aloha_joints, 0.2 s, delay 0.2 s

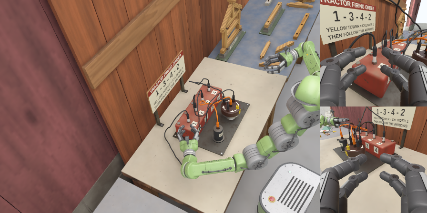R joints 46 -33 75 57 132 -136 57, 454 -241 187, 50 84 -19, 86 -51 0, 21, tips 18 -19 147, 18 19 147, -18 19 147, -18 -19 147. L joints 50 24 7 67 131 -122 49, 566 386 174, 66 -75 -3, -75 -66 0, 26, tips 19 21 147, 18 -21 147, -18 -21 147, -18 21 147. Torso joints 683. Base. Camera -132 1077 1423, 54 -42 -73, -73 -66 -16
[0.867, 0.417, 0.117, 1.164, 2.286, -2.123, 0.856, 0.20, 0.019, 0.021, 0.147, 0.018, -0.021, 0.147, -0.018, -0.021, 0.147, -0.018, 0.021, 0.147, 0.806, -0.572, 1.312, 0.996, 2.310, -2.369, 1.001, 0.17, 0.018, -0.019, 0.147, 0.018, 0.019, 0.147, -0.018, 0.019, 0.147, -0.018, -0.019, 0.147, 0.683, 0.000, 0.000, 0.000]

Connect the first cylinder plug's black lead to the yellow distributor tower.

[0.887, 0.377, 0.214, 1.287, 2.060, -2.198, 1.092, 0.21, 0.019, 0.021, 0.147, 0.018, -0.021, 0.147, -0.018, -0.021, 0.146, -0.018, 0.022, 0.147, 0.805, -0.572, 1.311, 0.997, 2.309, -2.368, 1.001, 0.17, 0.018, -0.019, 0.147, 0.018, 0.019, 0.147, -0.018, 0.019, 0.147, -0.018, -0.019, 0.147, 0.683, 0.000, 0.000, 0.000]
